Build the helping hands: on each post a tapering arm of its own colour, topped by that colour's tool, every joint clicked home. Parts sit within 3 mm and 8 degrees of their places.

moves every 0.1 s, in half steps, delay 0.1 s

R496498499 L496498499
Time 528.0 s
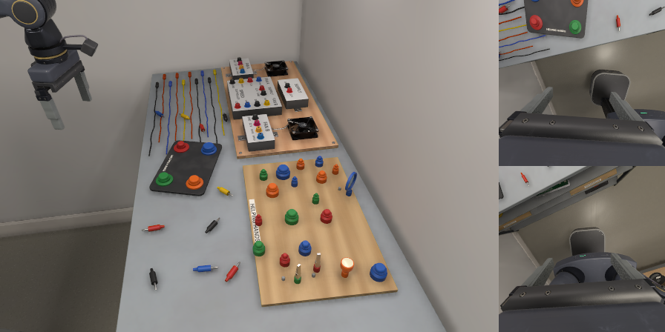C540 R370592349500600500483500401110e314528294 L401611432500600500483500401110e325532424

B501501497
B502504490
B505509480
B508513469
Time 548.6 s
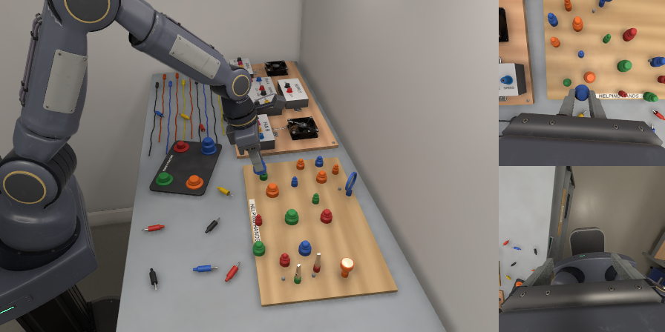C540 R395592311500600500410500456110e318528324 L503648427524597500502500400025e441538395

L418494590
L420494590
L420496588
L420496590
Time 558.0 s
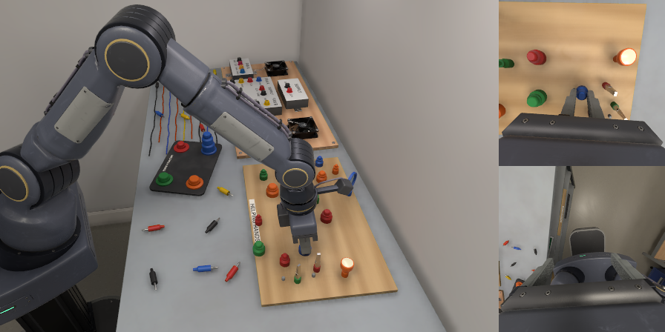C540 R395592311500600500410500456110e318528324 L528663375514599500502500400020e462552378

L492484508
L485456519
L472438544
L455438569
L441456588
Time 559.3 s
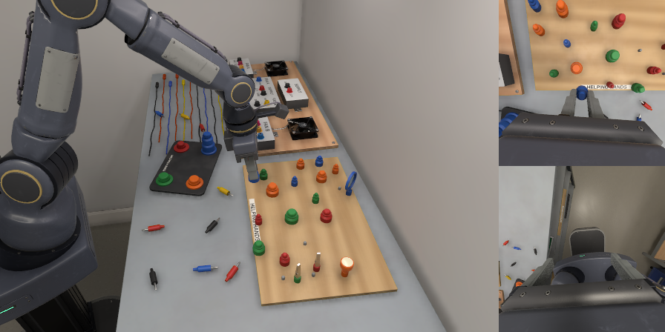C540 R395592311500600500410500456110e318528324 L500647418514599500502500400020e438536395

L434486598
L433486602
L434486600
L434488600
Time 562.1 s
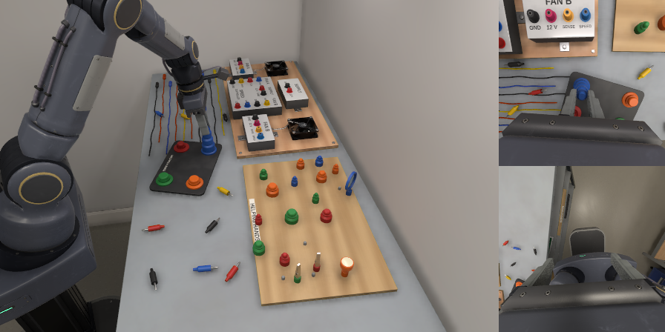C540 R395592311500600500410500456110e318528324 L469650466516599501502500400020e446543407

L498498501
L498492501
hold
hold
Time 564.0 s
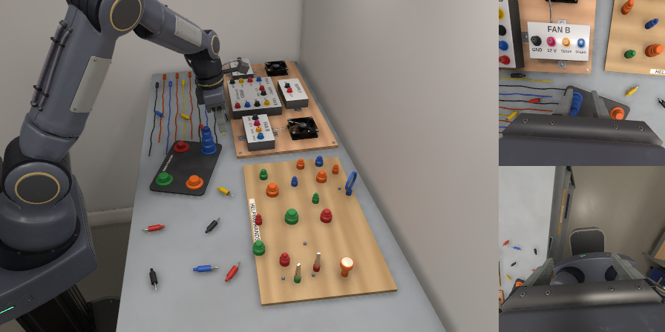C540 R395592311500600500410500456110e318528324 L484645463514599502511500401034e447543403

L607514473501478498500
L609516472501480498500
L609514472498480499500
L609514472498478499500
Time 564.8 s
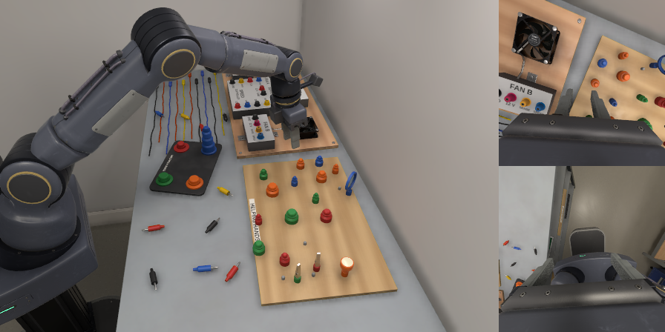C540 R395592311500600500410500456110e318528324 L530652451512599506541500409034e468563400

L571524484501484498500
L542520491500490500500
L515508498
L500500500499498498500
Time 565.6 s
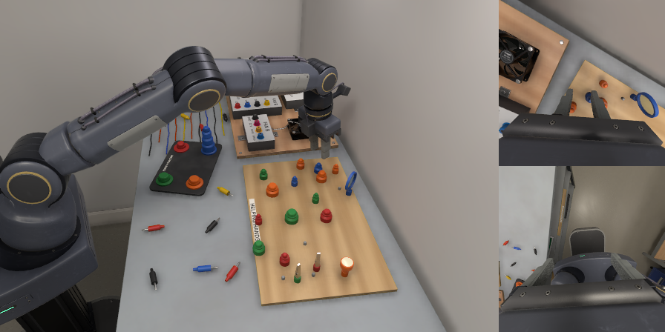C540 R395592311500600500410500456110e318528324 L546657447512599507552500414034e476577400

L498498493500490500500
L495498488500480500500
L493496486500468500500
L494496484500464500500
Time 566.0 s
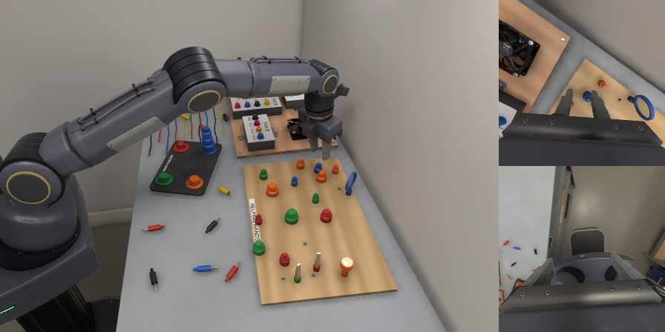C540 R395592311500600500410500456110e318528324 L546657445511599508560500420034e477577399

L495498482500462500500
L494498484500462500500
L493498486500464500500
L493498488500468500500
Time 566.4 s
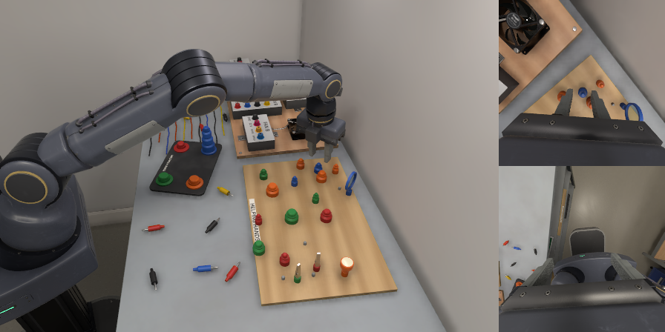C540 R395592311500600500410500456110e318528324 L545657442509599511580500439034e477576395

L494500490500476500500
L498498493500486500500
L499498498
hold
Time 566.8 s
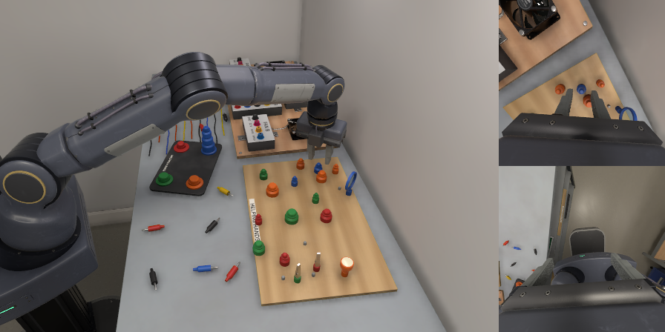C540 R395592311500600500410500456110e318528324 L545657440507599512588500452034e478576392

hold
L496510501
L496522501
L498530501
L498528501
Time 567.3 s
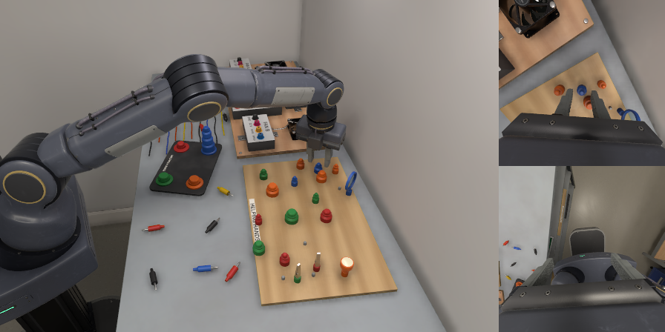C540 R395592311500600500410500456110e318528324 L545660440507599512588500452034e478577392

L498518499
L498504499
hold
hold
L498498501500500500466
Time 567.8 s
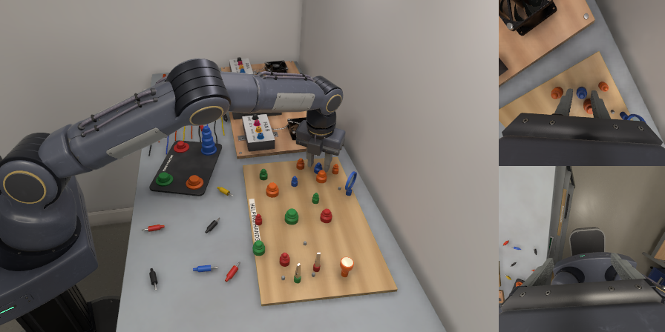C540 R395592311500600500410500456110e318528324 L545663440507599512588500452034e479579392

hold
hold
hold
hold
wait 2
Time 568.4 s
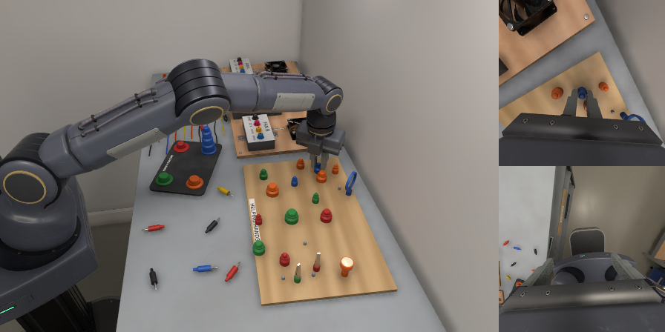C540 R395592311500600500410500456110e318528324 L545663440507599512588500452016e479579392

hold
L493482502500502500500
L484456504500504500500
L461436512501508498500
L429432524500514500500
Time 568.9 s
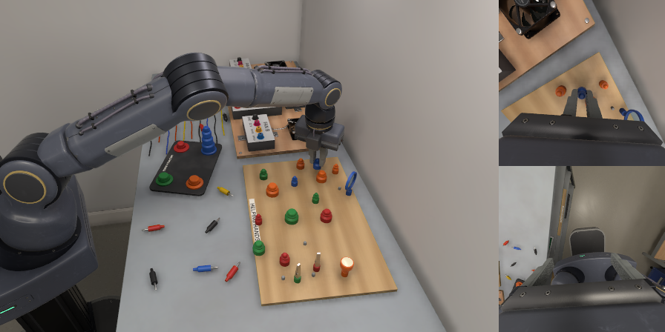C540 R395592311500600500410500456110e318528324 L543658441507599512587500450015e478576392

L404442532500520500500
L393456535499522502500e445422504
L391468537499522502500e446434508
L388474538499520502500
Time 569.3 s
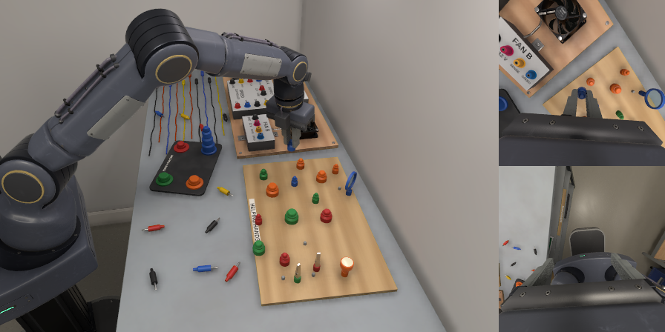C540 R395592311500600500410500456110e318528324 L524648447509599511579500438015e467559392

L386474540500520500500
L386474540500520500500
L386474540500522500500
L388474538499522502500
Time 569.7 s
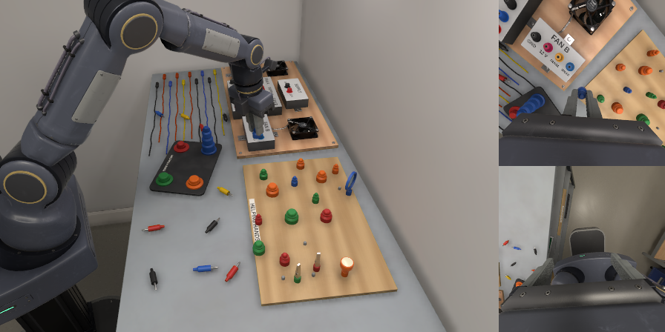C540 R395592311500600500410500456110e318528324 L501643455511599510569499427015e454546396

L388474538499520502500
L388476538499520502500
L395484536500520500500
L414496528500516500500
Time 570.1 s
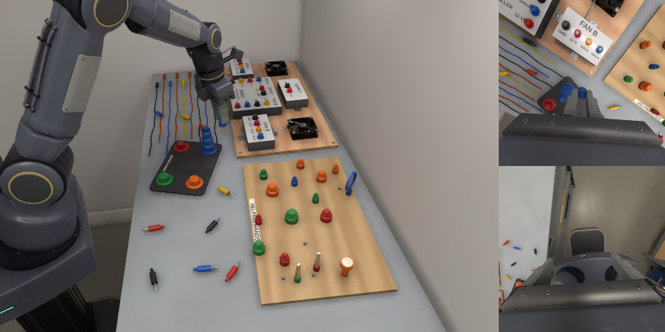C540 R395592311500600500410500456110e318528324 L478638463511599508557500418015e443539398

L443504518502510501500
L475504510502506501500
hold
hold
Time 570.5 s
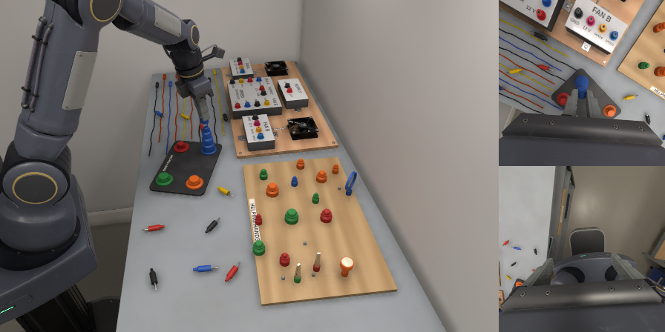C540 R395592311500600500410500456110e318528324 L469638466512599507551500414015e440538400

hold
L498498499
L498500499
L498508499
L498518499
L498520499
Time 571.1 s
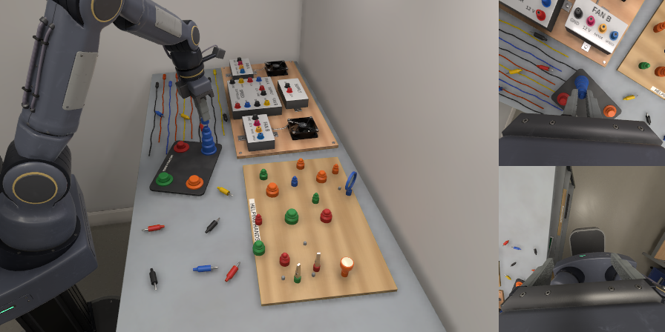C540 R395592311500600500410500456110e318528324 L469639466512599507551500414015e441538400

L498514499
L498510499
L498512499
L498516499
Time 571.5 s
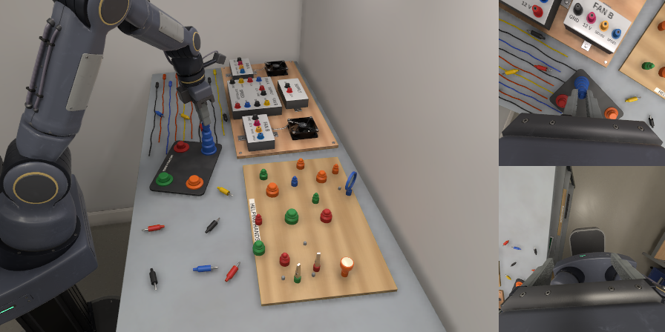C540 R395592311500600500410500456110e318528324 L469643466512599507551500414015e443540401

L498518499
L498518499
L498524499
L498526499
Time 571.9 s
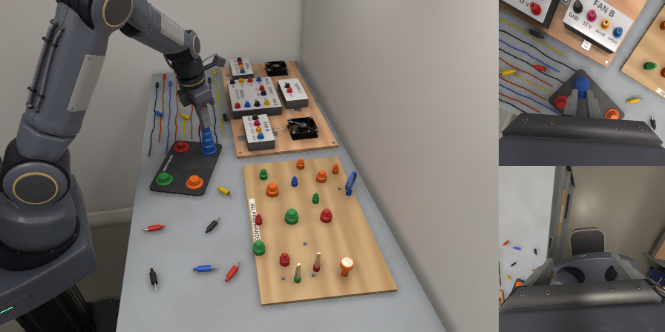C540 R395592311500600500410500456110e318528324 L469644466513599508551500414015e444540401

L498528499
L498520499
L498512499
L498504499
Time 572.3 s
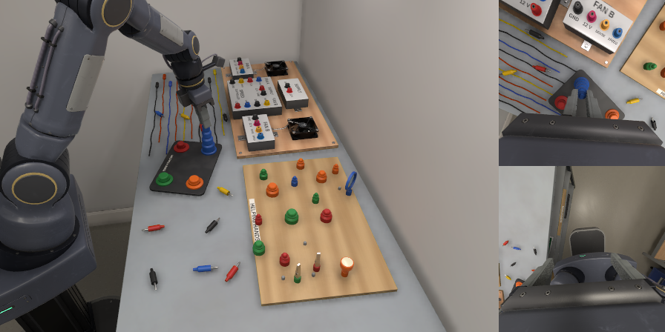C540 R395592311500600500410500456110e318528324 L469644466513599508551500414016e444540401

L498496499
L498494499
hold
hold
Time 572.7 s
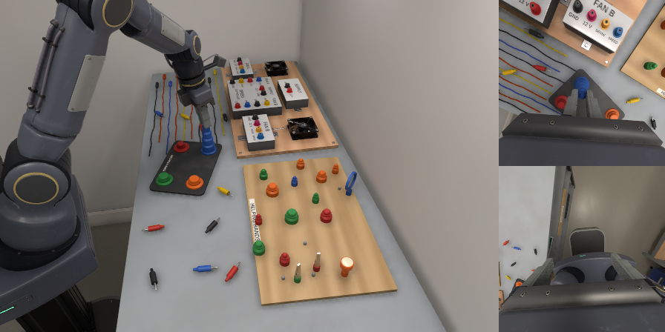C540 R395592312500600500410500456110e318528324 L469644466512599507551500414015e443540401

L496494499500500500517
hold
hold
hold
L498496499
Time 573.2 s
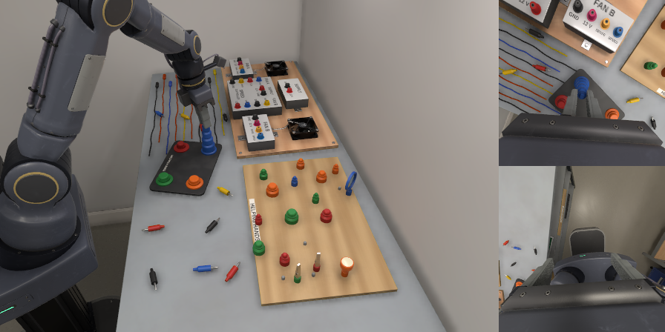C540 R395591311500600500410500456110e318528324 L469644466512599508552500414024e443540401

hold
L500496500
L503478495
L513460489500502500500
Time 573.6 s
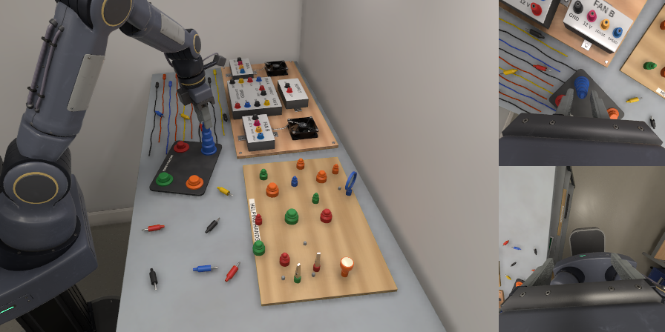C540 R395591311500600500410500456110e318528324 L469644466512599507551500414032e443540401

L541458472500504500500
L568472454500506500500
L584496442500506500500
L591514440501508498500
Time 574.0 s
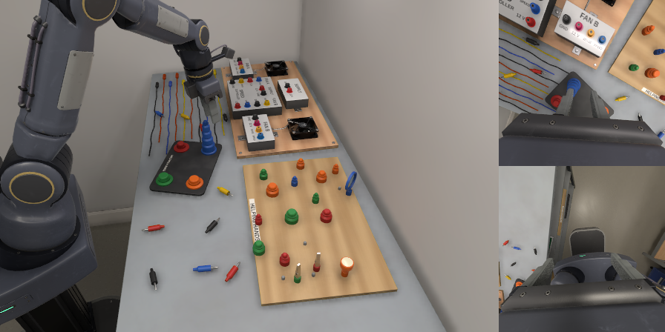C540 R395591311500600500410500456110e318528324 L477637461512599507549500413032e439537398

L589526439500508500500
L587526441500508500500
L589526439498506499500
L588526441499506498500
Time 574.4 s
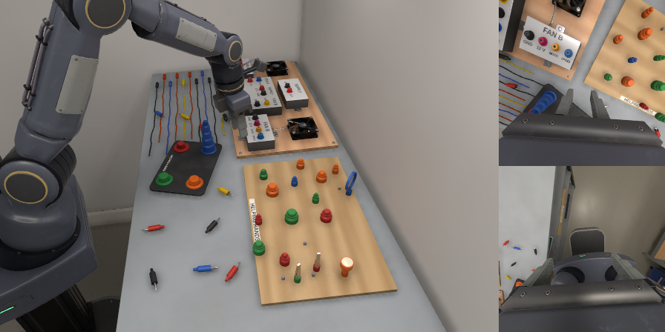C540 R395591311500600500410500456110e318528324 L496641449512599507545501410032e445540396

L587528441501508498500
L586528442501508498500
L584532444500508500500
L578538449500506500500
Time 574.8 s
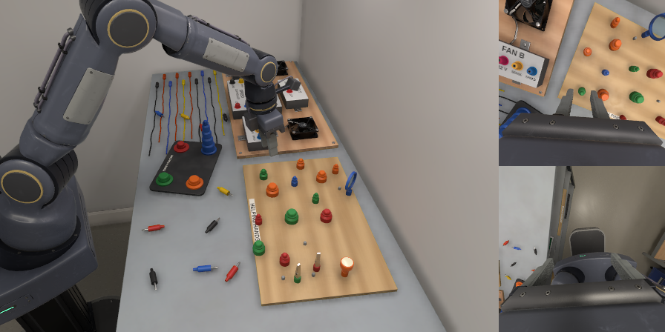C540 R395592311500600500410500456110e318528324 L514647436513599506540500408032e454546393

L558544460501506498500
L533542476499504498500
L511526491
hold
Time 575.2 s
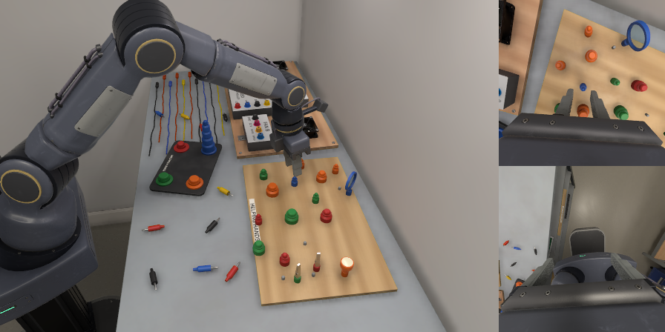C540 R395592311500600500410500456110e318528324 L527656428513599505536500407032e464554390

hold
hold
L498510501
L498524501
